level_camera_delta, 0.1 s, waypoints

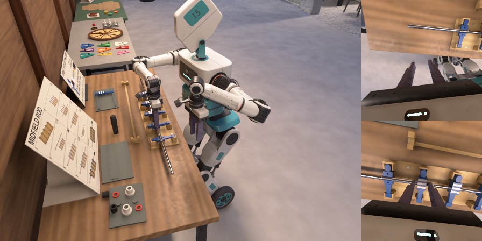R -156 925 1265, 0 100 0, -27 0 96, 44. L 57 807 1000, 0 100 0, -48 0 88, 44. Base. Camera 994, -1 59 81, 100 2 0

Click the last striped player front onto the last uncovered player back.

R496468504500500500500 L500500499500500501500
